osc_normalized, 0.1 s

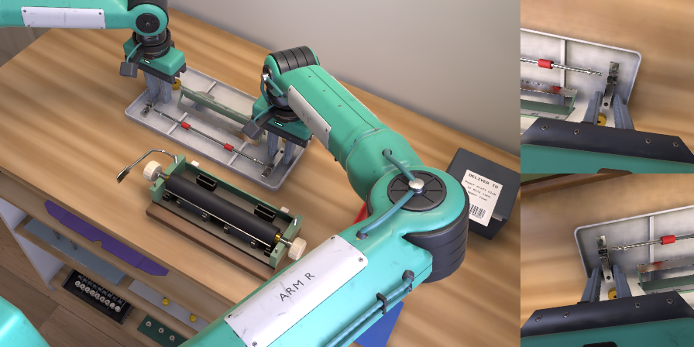R 676 -128 19, -1 0 -100, -1 100 0, 22. L 676 155 18, 0 0 -100, -2 100 0, 22. Base. Camera 102 -382 812, 52 27 -81, 51 -86 5

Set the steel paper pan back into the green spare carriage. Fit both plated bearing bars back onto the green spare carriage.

[0.000, 0.000, 0.000, 0.000, 0.000, 0.000, 1.00, 0.002, -0.002, 0.001, 0.000, 0.000, 0.000, 1.00, 0.000, 0.000, 0.000]
